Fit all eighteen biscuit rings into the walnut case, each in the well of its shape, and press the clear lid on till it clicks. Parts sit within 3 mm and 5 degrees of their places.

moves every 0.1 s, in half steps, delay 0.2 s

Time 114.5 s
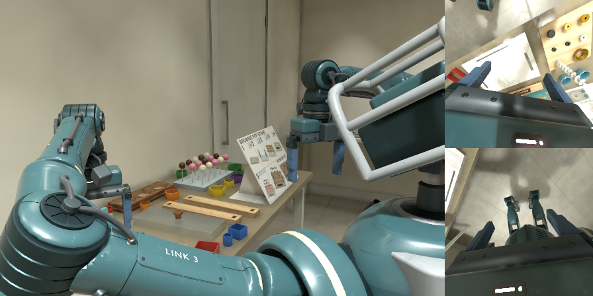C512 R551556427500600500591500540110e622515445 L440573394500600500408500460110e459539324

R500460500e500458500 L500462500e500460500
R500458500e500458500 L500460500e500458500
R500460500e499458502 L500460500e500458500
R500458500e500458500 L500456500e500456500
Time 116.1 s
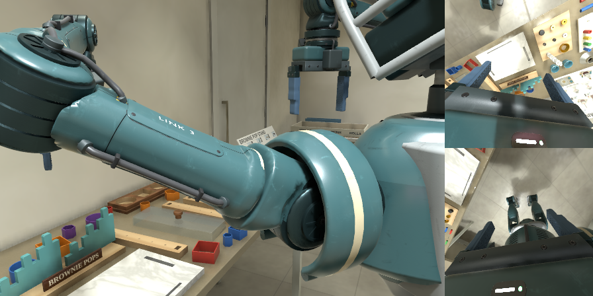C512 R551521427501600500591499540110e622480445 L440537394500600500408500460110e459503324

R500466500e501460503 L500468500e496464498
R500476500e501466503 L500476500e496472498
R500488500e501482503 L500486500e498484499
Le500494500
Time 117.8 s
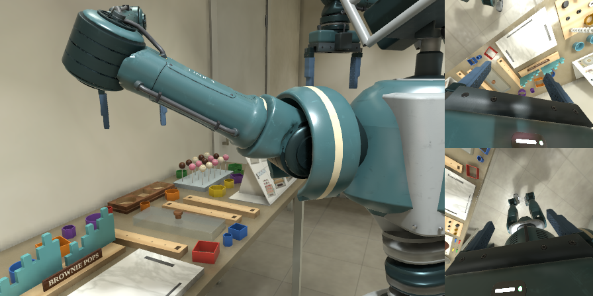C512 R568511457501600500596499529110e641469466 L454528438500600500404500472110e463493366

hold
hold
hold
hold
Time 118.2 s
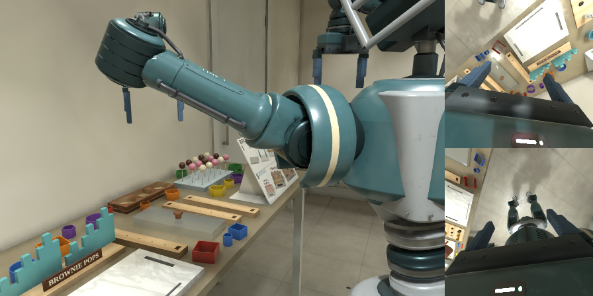C512 R574511467500600500597500525110e648469472 L460528452500600500403500476110e466493379

hold
hold
hold
hold
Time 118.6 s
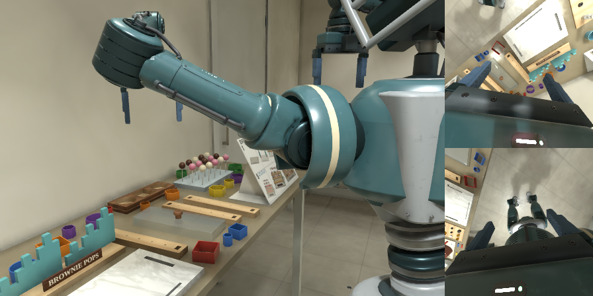C512 R574511466501600500597499525110e647469472 L460528451500600500403500476110e466493378

hold
hold
L501502498
L502504496497502501500
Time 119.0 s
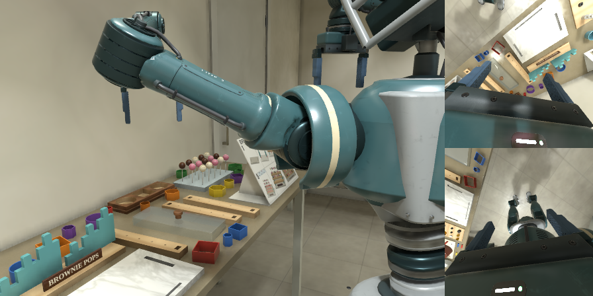C512 R574511466501600500597499525110e647469472 L460528451500600500403500476110e466493378

L504510495495506502500
L508514493493510506500
L510520487490512506500e495510502
L512522484488516507500e492516503
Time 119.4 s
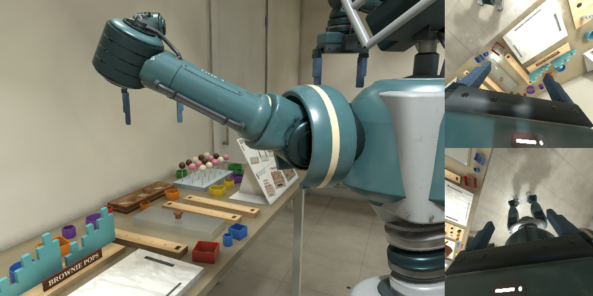C512 R574511465501600500597499525110e647469472 L460529450499600498403499478110e466493378

L513528482486518507500e491516505
L509534485487522509500e492516503
L500542496495524515500
L484548515505526518500
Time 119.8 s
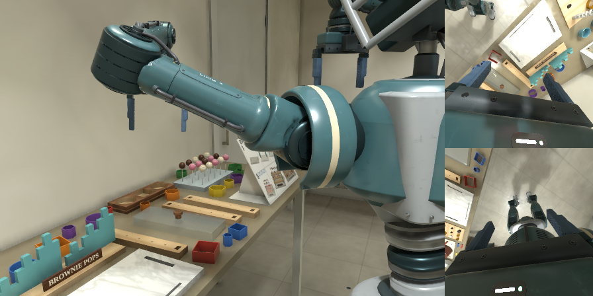C512 R574511465501600500597499525110e647469472 L462533448494600492401493487110e465495379

L469550532517526519500e489530490
L463548546524528520500e490532489
L462546557527532522500e490534489
L467542566528538524500e489538490
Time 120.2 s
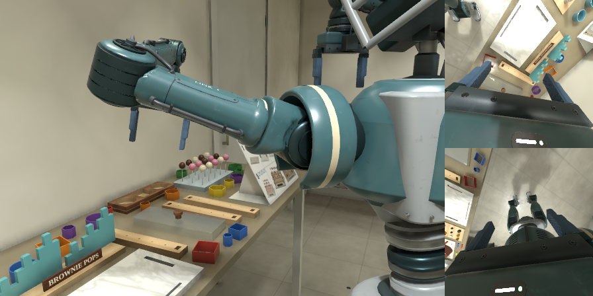C512 R574511465500600500597499525110e647469472 L460543449480598495402481506110e463501378

L474538574531544528500e489542490
L485532579533548529500e490544493
L501524587534554531500
L521516592534562536500
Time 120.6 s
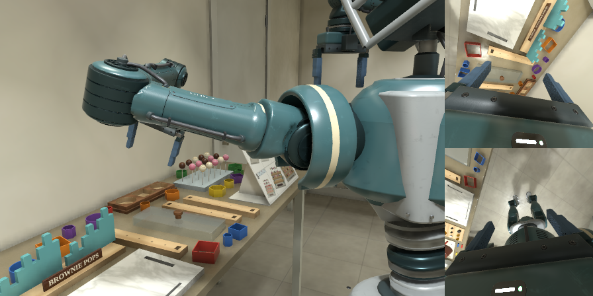C512 R574511466500600500597500525110e647469472 L452552462466592522411461525110e460508376

L540506594534570540500e493544501
L549486587531576552500e495540502
L542464571522578570500e497522492
L526448548513574586500e503498488
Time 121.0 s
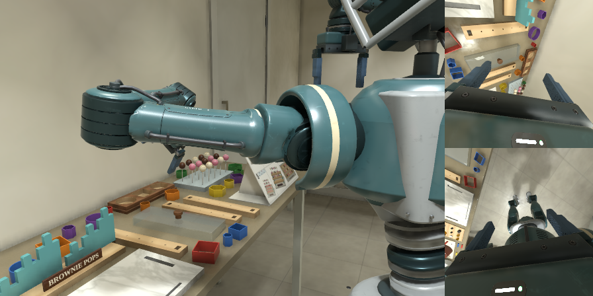C512 R574511466501600500597499525110e647469472 L455556480462573557440434545110e459517376

L520442532506570596500e506488483
L526442521503564601500e507488481
L535448514501562605500e507492481
L542454509502560607500e507490475
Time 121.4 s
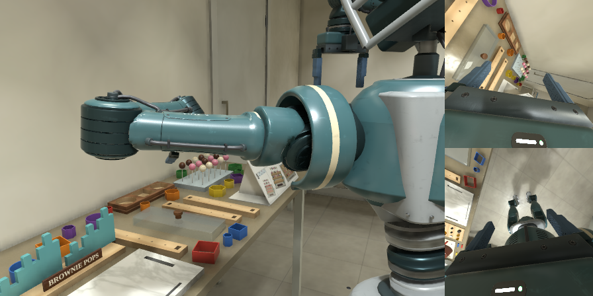C512 R574511466501600500597499525110e647469472 L461548491466548581503415552110e459519374

L550460502503558610500e509492476
L557468496504554613500e507498475
L565476489506552613500e508504477
L568486483508550614500e508506473
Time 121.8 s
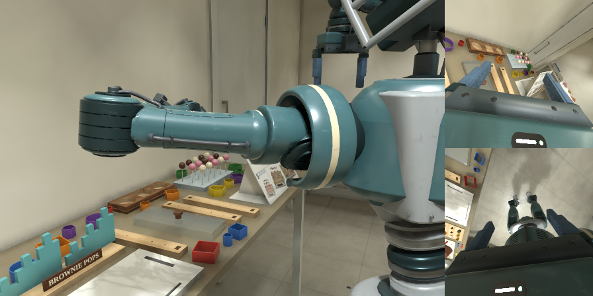C512 R574511466501600500597499525110e647469472 L470537494480523595585456528110e460518369

L571496476510550615500e510506474
L584512471511554612500e508512477
L611540466510564595500
L636572460501576563500
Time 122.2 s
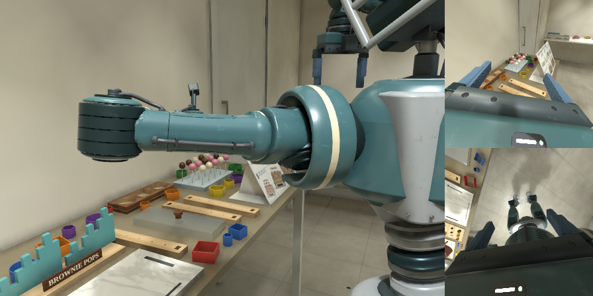C512 R574511466501600500597499525110e647469472 L484534490503511599594534493110e462518364

L644596448487580536500
L635604433478578523500
L622606416474574518500e486522533
L602606402471572519500e488522530
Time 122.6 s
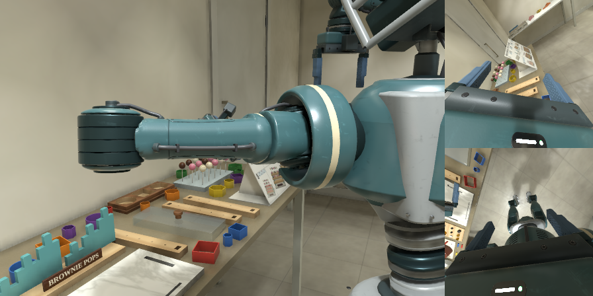C512 R574511465501600500597499525110e647469472 L510546482545520587552573457110e462523364

L580602392470570521500e490518531
L559600384469566523500e490514531
L542592383471564524500e491516529
L524584383470560526500e493516530
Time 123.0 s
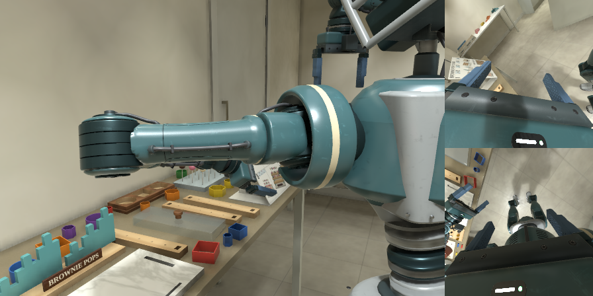C512 R574511465501600500597499525110e647469472 L532568463576542549510567426110e459526370

L507576386470556526500
L491566392473552525500
L481558400475548524500
L471548411477544525500
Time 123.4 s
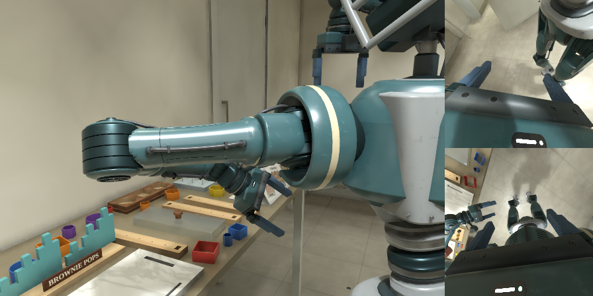C512 R574511466501600500597499525110e647469472 L538586439579562504466549420110e458529376

L467540420477540525500
L463534429480538524500e496510522
L462528440483534521500e496506522
Re501498503 L461520451484530519500e498502519
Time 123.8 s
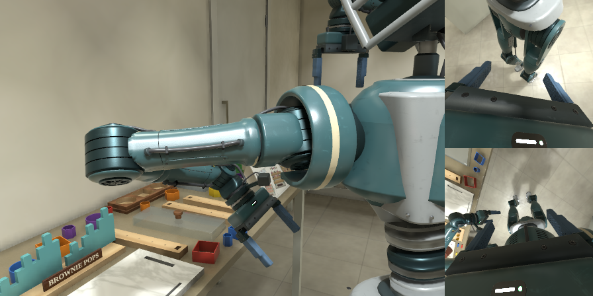C512 R574511465501600500597499525110e647469472 L533597420563572470435527429110e457532380

L464516459487524518500e497506516
L467512467489520515500e498504513
L473508474491516514500
L479506479493514510500
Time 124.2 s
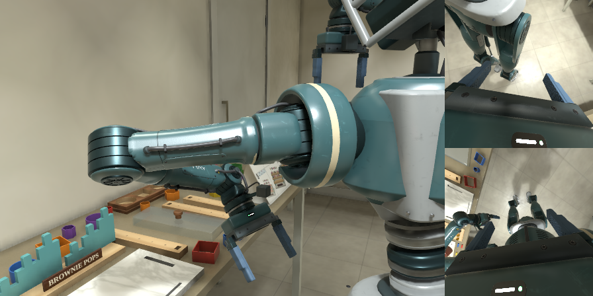C512 R574511466500600500597500525110e647469472 L525601409544574450418510443110e457533383

L487504485495510506500
L492502494
L496500498
hold
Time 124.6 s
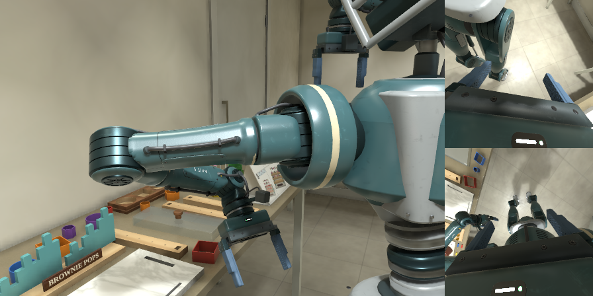C512 R574511465501600500597499525110e647469472 L521603404533574442413501451110e456533385

hold
hold
B502500500
B508499500
B518497500
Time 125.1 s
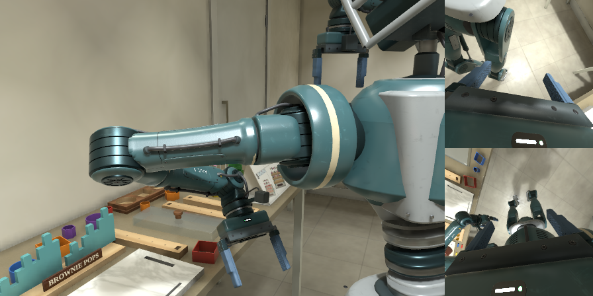C512 R574511466501600500597499525110e647469472 L520603404532574441412500452110e457533385

B528495500
B537493499
B545492499
B553491499
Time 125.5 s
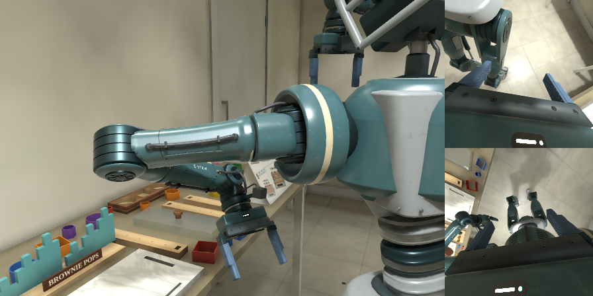C512 R573511471501600500597499525110e647469478 L520603410532574442412501452110e456533391

B559490499
B564488499
B568488499
B570488499
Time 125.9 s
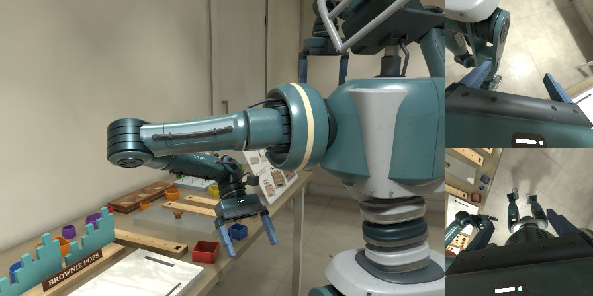C512 R572511496501600500597499524110e645469499 L518603435532574441412501452110e454533413

B571488499
B571487499
B570487499
B567488499
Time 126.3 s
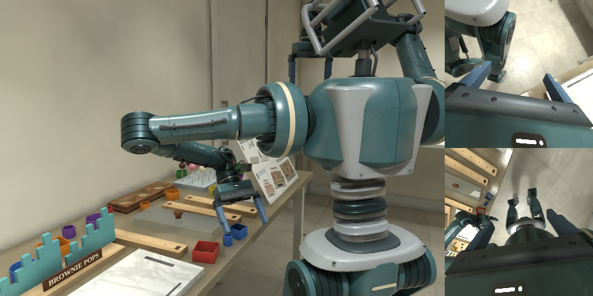C512 R570511526501600500597499524110e643469528 L516603465532574441412501453110e452533442

B562489499
B557490499
B550491499
B542493499
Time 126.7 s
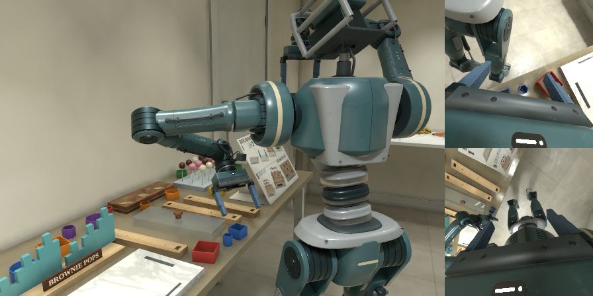C512 R568511554501600500597499524110e642469557 L514603493532574441412500453110e450533471

B534494499
B525496499
B515497500
hold
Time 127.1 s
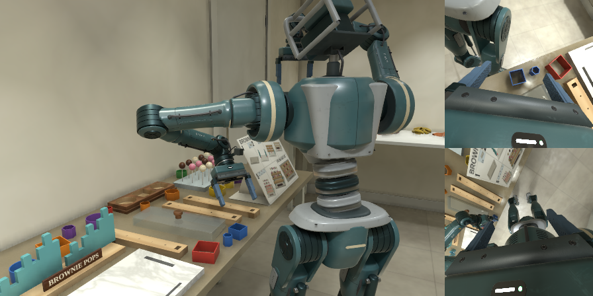C512 R567511571501600500597499524110e641469575 L513603510532574441412500453110e449533490

hold
hold
hold
hold
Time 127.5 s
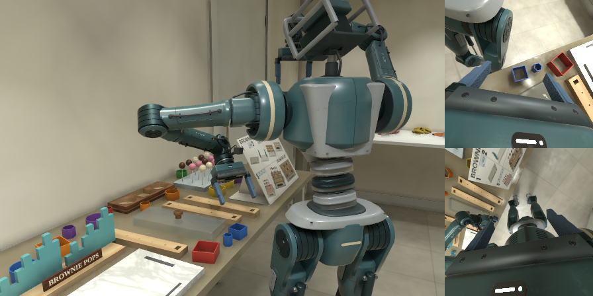C512 R567511573500600500597499524110e641469579 L513603512532574441412500453110e449533494

hold
hold
L487500498500500500460
L471500495500500500460
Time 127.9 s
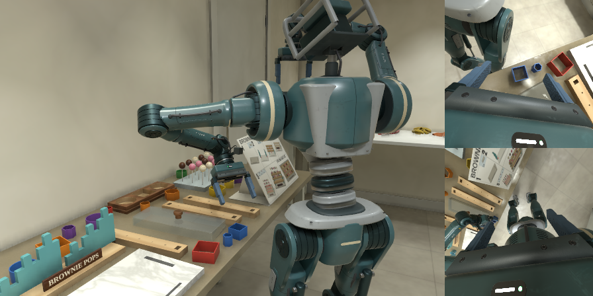C512 R567511573501600500597499524110e641469579 L513603513532574441412500453110e449533494

L451500488500500500460
L439500475500500500460
L446504450500498500460
L465510428500498500460
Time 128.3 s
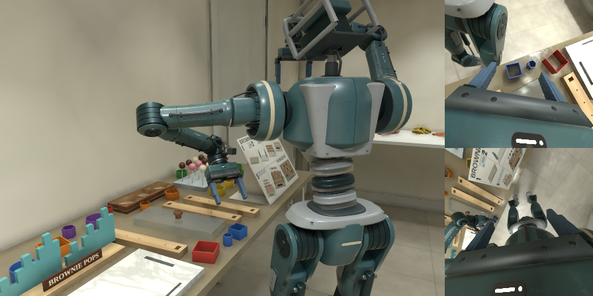C512 R567511574501600500597499524110e641469579 L506603511532574441412501453085e449531489

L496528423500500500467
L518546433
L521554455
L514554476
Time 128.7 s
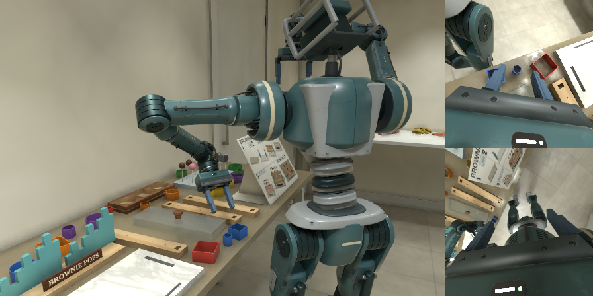C512 R567511573500600500597500524110e641469579 L501607497532574442412501452049e453526474

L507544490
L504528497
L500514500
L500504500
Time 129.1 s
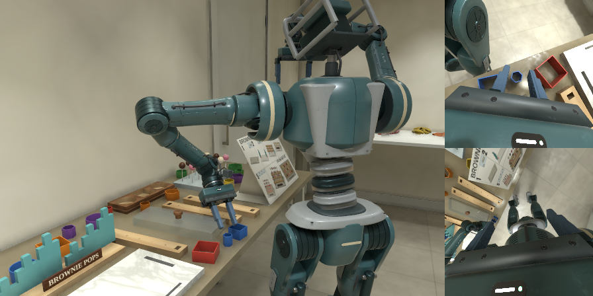C512 R567511574501600500597499524110e641469579 L504617492532574441412501452038e452528478

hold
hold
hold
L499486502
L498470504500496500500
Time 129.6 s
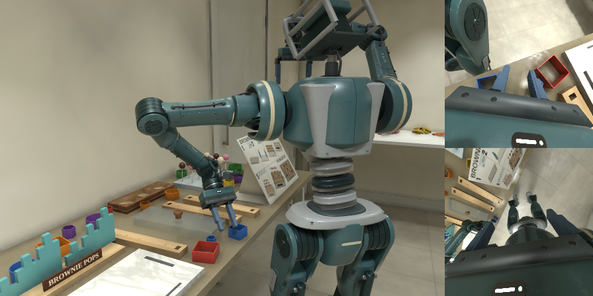C512 R567511573501600500597499524110e641469579 L504618492532574441412501452038e452528479

L492456512500486500500e517482455
L485452522499476502500e522484444
L479462530500468500500e522486453
L476476533500464500500
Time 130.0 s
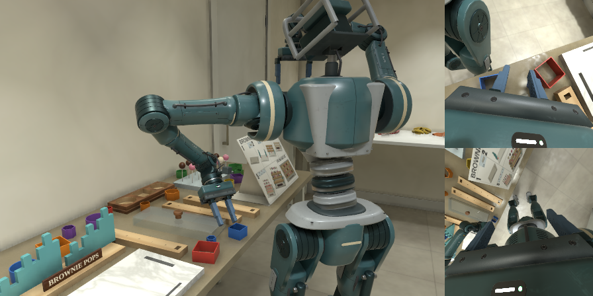C512 R567511574501600500597499524110e641469579 L503613493534574443414500449038e453526474

L473486534498462499500
L474492536498462499500
L474496536500462500500
L475500535499462502500
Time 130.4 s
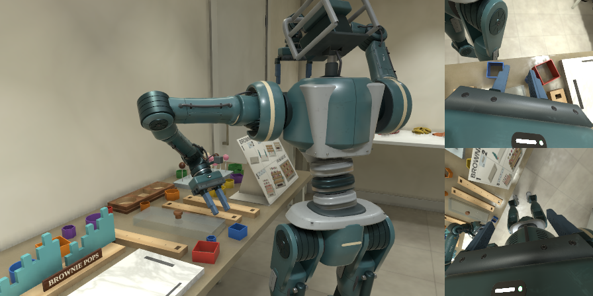C512 R567511574501600500597499524110e641469579 L498607500547574453429500429038e457523466

L475500535499462502500
L475500535500462500500
L475500535500462500500e507504486
L475502535500462500500
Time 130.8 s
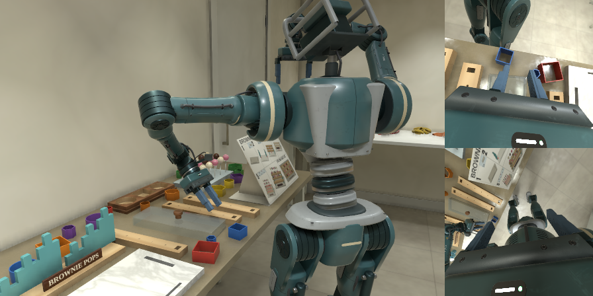C512 R567511573501600500597499524110e641469579 L493606507558574467451499413038e458523464

L475502535500462500500
L476500533500464500500
L477500529500468500500
L483500523500474500500
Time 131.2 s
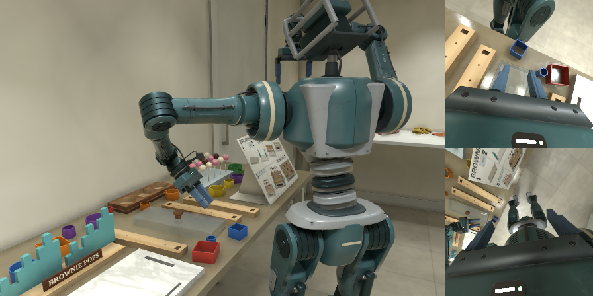C512 R567511573501600500597499524110e641469579 L488606513565574482473499404038e459523462

L488502516500482500500
L493500510500488500500
L497500505
L499500502
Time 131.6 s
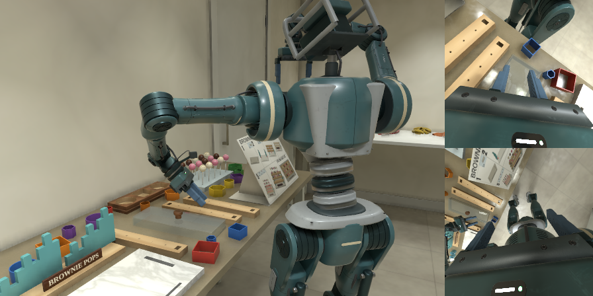C512 R567511573501600500597499524110e641469579 L483606519567574497496499400038e460523461

hold
hold
B497498505
B490491519
B481482537
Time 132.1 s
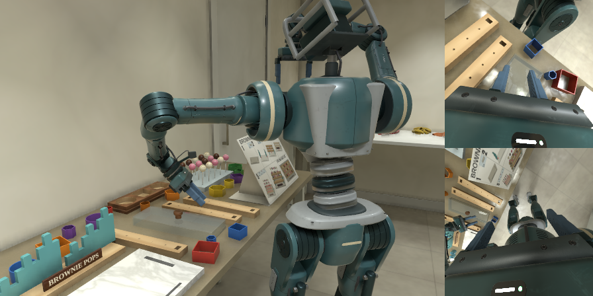C512 R567511574501600500597499524110e641469579 L483606520567574498498499400038e460523461

B473474552
B470471558
B472472555
B478478543
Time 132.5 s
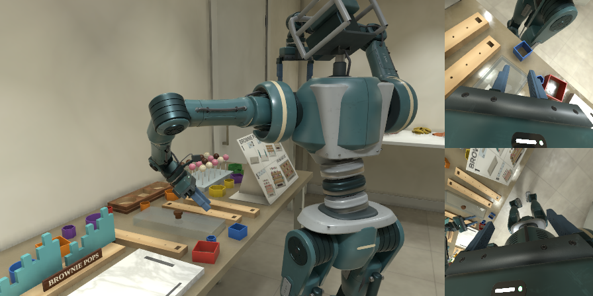C512 R568511567501600500595499532110e641469579 L489606506567574504507499400038e472523445

B488488524
hold
L496502503498500499500
hold
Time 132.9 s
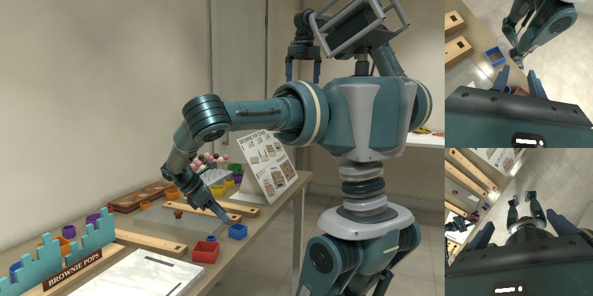C512 R572511557500600500590500544110e643469579 L501606487566574513519500402038e492523424

hold
hold
hold
hold
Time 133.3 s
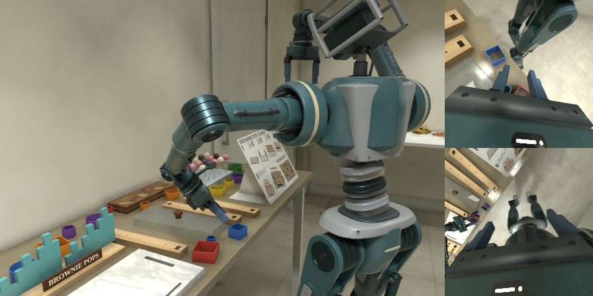C512 R572511558501600500590499544110e642469579 L501606488566574512520499402038e491523425

L500494500499502502500
L500486500500506504500
L496488503499514511500
L494494504499522515500
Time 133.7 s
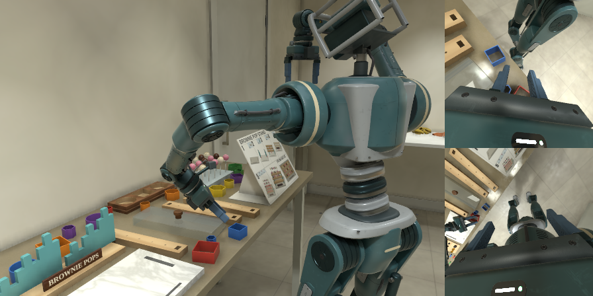C512 R572511558501600500590499544110e642469579 L501606487566574512519499402038e491523425

L492498503500528520500
L492498503501530522500
L493498506502532523500
L494500504505532522500
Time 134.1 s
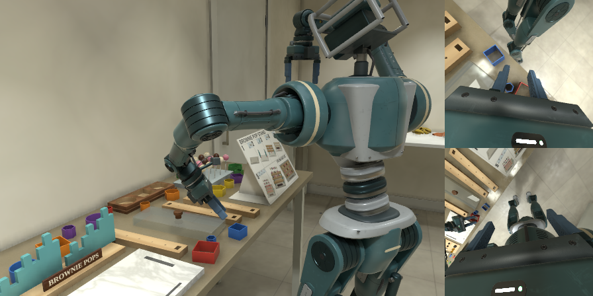C512 R572511558501600500590499544110e642469579 L500604488559581503505499400038e491523425

L492500503505532522500
L492500503505530522500
L494500504508530521500
L494500504508530519500
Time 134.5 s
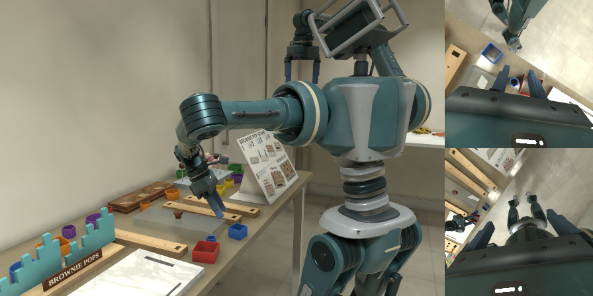C512 R572511558501600500590499544110e642469579 L498604488544589493482501402038e490522427

L492500503510532520500
L491500505512532521500e509500491
L492502503513532519500e511502490
L494502504513530519500
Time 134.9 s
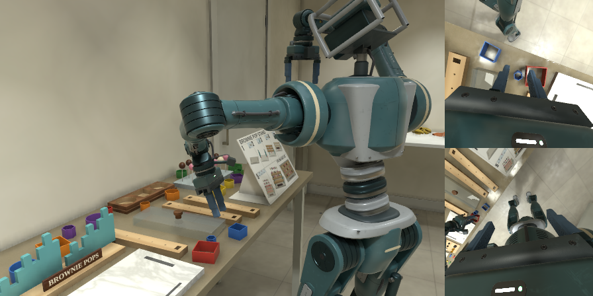C512 R572511558501600500590499544110e642469579 L497604489528595490461502408038e490522426

L494506504514530518500
L494508504515530516500
L492512503515530516500
L494518504517530515500
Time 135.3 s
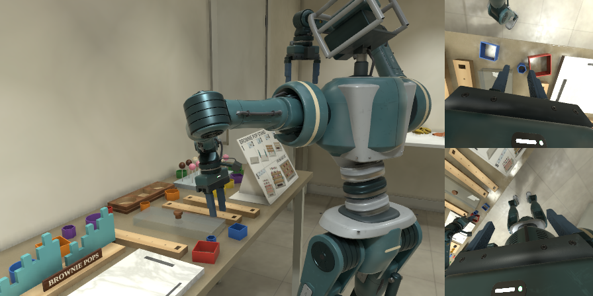C512 R572511558501600500590499544110e642469579 L495604490513599495441503419038e492521424

L495524502516526512500
L497530501511522510500
L497530501508514506500e498506504
L497526501e496510505
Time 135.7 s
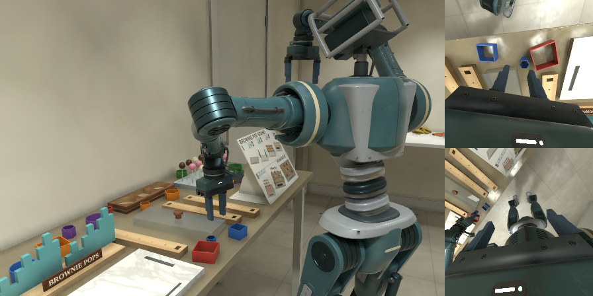C512 R572511558500600500590499544110e642469579 L494608491502600504425504434038e495519422

L498514499
L500506500500500500500
hold
hold
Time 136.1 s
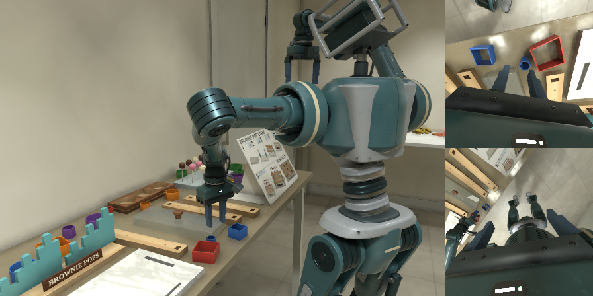C512 R572511558501600500590499544110e642469579 L494613491500600508421505439038e495520422

hold
hold
hold
L499498502
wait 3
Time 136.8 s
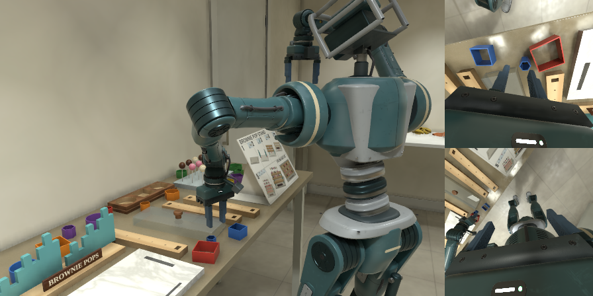C512 R572511558500600500590499544110e642469579 L494613491500600508421504439038e494520422

L496500500499504502497
L492500498496508505500
L487502498492514507500
L483502499489520510500
L481508498489522510500
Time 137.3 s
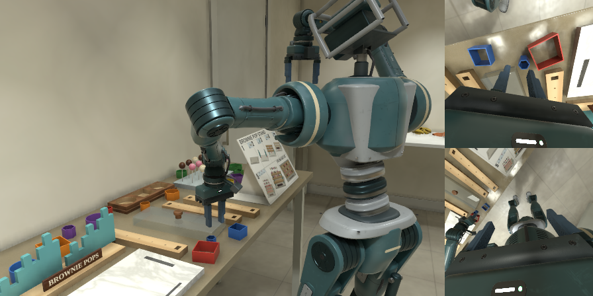C512 R572511558500600500590499544110e642469579 L492613491498600506418502442035e494520423

L485514499491520509500
L489520499495512506500
L494520499496506503500
L498514499
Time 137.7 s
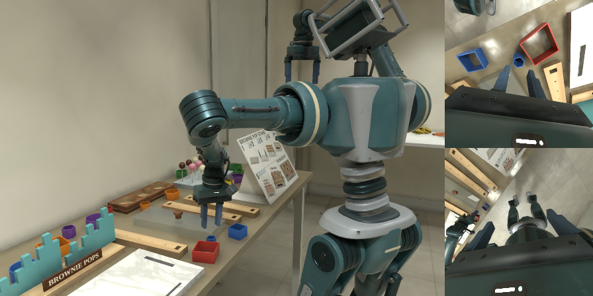C512 R572511558500600500590499544110e642469579 L489615491492600500411492455035e490521427

hold
hold
hold
hold
L503508499501498498500
